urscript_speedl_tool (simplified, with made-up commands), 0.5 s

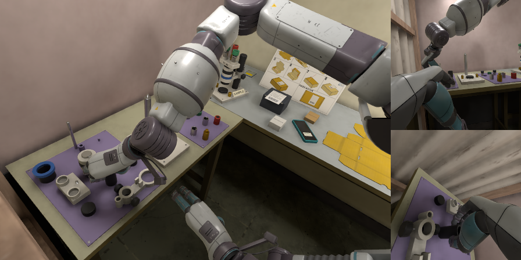R -192 573 426, -19 86 47, -93 0 -37, 28, tips 22 34 153, 34 82 155, 9 83 154. L 87 605 341, -5 73 68, 78 46 -43, 119, tips 21 14 152, 30 -130 154, 6 -130 154. Base. Camera 636, 8 65 75, 99 -13 0

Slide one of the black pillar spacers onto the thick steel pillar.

right: speedl(in_tool([-0.074, -0.020, -0.078, 0.05, 0.00, 0.08]), a=5)
right: rq_move(228)
right: set_thumb([0.000, 0.007, -0.002])
right: set_index([-0.001, -0.006, 0.000])
right: set_middle([0.000, -0.004, 0.000])
left: speedl(in_tool([0.000, 0.000, 0.000, 0.00, 0.00, 0.00]), a=5)
left: rq_move(0)
left: set_thumb([0.000, 0.000, 0.000])
left: set_index([0.000, 0.000, 0.000])
left: set_middle([0.000, 0.000, 0.000])
set_base([0.000, 0.000, 0.000])
